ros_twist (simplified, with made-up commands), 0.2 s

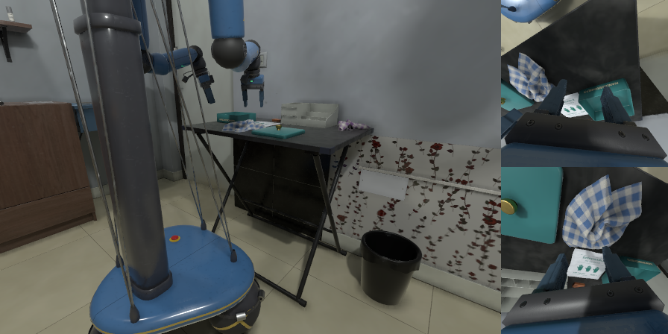R 460 -13 859, 26 14 -95, -47 88 0, 63. L 423 235 867, 24 -17 -95, 58 82 0, 63. Base. Camera -420 -717 922, 73 60 -31, 64 -77 0

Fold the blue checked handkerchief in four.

right_twist: {linear: {x: -0.108, y: -0.009, z: -0.062}, angular: {x: 0.18, y: -0.28, z: 0.55}}
right_gripper: {position: 0.057}
left_twist: {linear: {x: -0.076, y: -0.185, z: -0.065}, angular: {x: -0.19, y: -0.22, z: -0.66}}
left_gripper: {position: 0.057}
cmd_vel: {linear: {x: 0.000, y: 0.000}, angular: {z: 0.00}}
